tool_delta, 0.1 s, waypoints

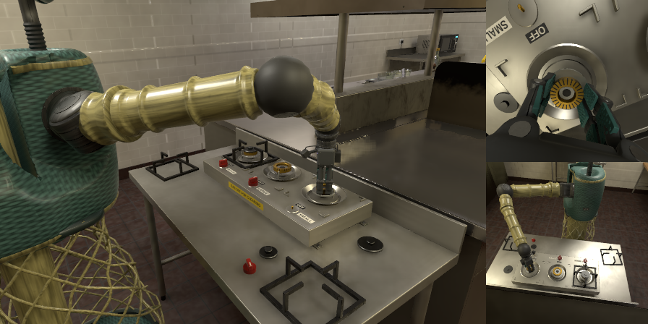R 268 533 1047, 2 100 0, 20 -1 98, 52. Base. Camera 1475, -1 38 92, 100 3 0

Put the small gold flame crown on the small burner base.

R500500502501501500518 B500500500
